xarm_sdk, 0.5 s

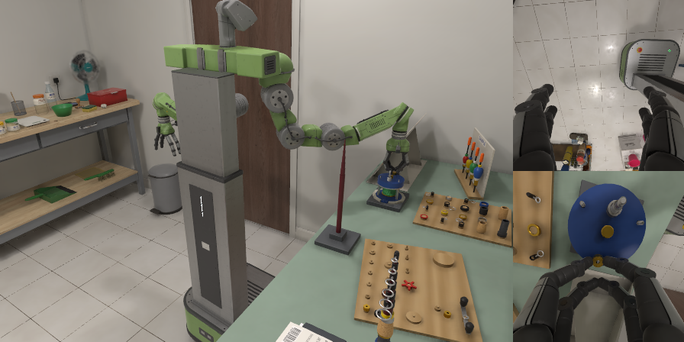R 463 -555 125, 0 0 -100, -38 92 0, 12, tips 18 -14 146, 18 14 146, -18 4 146, -18 -6 146. L 37 471 124, 0 0 -100, 0 -100 0, 126, tips 18 74 147, 18 -74 147, -18 -74 147, -18 74 147. Base. Camera -1079 -1060 820, 70 59 -41, 63 -77 -3
right.set_servo_cartesian([463.0, -554.8, 125.5, 179.9, 0.1, -157.6])
right.set_gripper_position(81)
right.move_thumb(18.4, -14.4, 146.1)
right.move_index(18.4, 13.6, 145.8)
right.move_middle(-18.4, 4.3, 146.0)
right.move_ring(-18.4, -6.0, 145.9)
left.set_servo_cartesian([36.6, 471.3, 124.2, -180.0, 0.1, 0.0])
left.set_gripper_position(850)
left.move_thumb(18.4, 74.0, 146.6)
left.move_index(18.4, -74.1, 146.5)
left.move_middle(-18.4, -74.1, 146.5)
left.move_ring(-18.4, 74.1, 146.5)
base.move(0.0, 0.0, 0.0)

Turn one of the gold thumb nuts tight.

right.set_servo_cartesian([464.3, -564.9, 125.9, 180.0, 0.3, -188.8])
right.set_gripper_position(0)
right.move_thumb(18.4, -0.9, 140.0)
right.move_index(18.4, -6.4, 136.8)
right.move_middle(-18.4, -14.7, 135.0)
right.move_ring(-18.4, 13.0, 135.9)
left.set_servo_cartesian([36.7, 471.4, 124.2, -179.9, 0.1, 0.0])
